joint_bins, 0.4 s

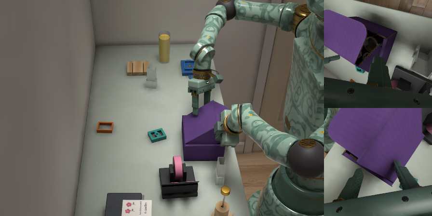R joints 92 37 -95 105 -109 72 -92, 465 -68 122, 1 39 -92, 66 69 30, 63. L joints 108 48 -115 125 93 -48 91, 425 99 138, 18 -47 -86, 7 88 -47, 0. Torso joints 322. Base. Camera 686 1130 1170, -5 -76 -65, -100 6 0

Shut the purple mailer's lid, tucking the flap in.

142 117 115 118 127 141 77 145 163 87 137 159 119 86 226 0 128 128 128 128
